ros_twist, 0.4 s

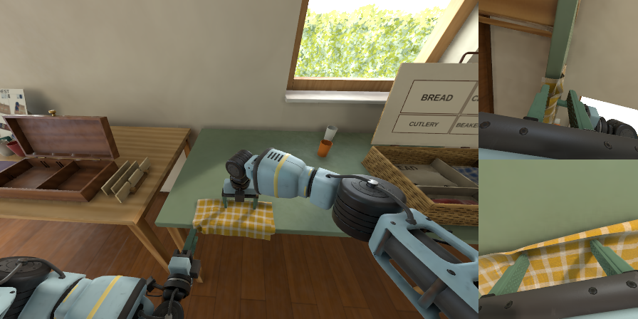R 562 20 14, -1 0 -100, 0 -100 0, 100. L 436 170 6, 99 0 -12, 12 -2 99, 30. Base. Head 3 39. Camera 191 4 540, 78 4 -63, 5 -100 0

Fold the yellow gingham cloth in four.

right_twist: {linear: {x: 0.000, y: 0.000, z: 0.000}, angular: {x: 0.00, y: 0.00, z: 0.00}}
right_gripper: {position: 0.100}
left_twist: {linear: {x: -0.071, y: 0.006, z: 0.005}, angular: {x: 0.00, y: 0.00, z: 0.00}}
left_gripper: {position: 0.035}
cmd_vel: {linear: {x: 0.000, y: 0.000}, angular: {z: 0.000}}
head: {pan: 0.00, tilt: 0.00}
